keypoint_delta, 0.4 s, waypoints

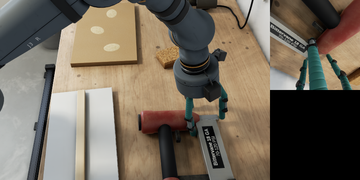R 155 657 470, 20 98 -2, -98 20 6, 90. Camera 683, -3 75 66, 100 4 0

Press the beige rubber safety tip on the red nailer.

R501502501487504501510497499
